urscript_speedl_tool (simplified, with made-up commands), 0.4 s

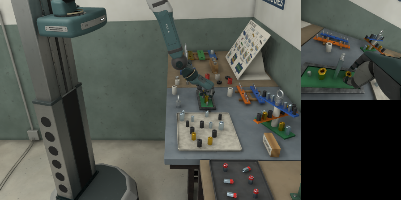R 251 620 1215, 15 95 27, 88 0 -48, 8, tips 15 30 124, 15 61 125, 6 45 63. Base. Camera 662, -2 46 89, 100 4 0

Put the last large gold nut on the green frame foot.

speedl(in_tool([0.001, 0.000, -0.001, 0.00, 0.00, 0.00]), a=5)
rq_move(216)
set_thumb([-0.001, -0.016, 0.001])
set_index([0.000, 0.016, 0.001])
set_middle([0.000, -0.003, 0.006])
set_base([0.000, 0.000, 0.000])
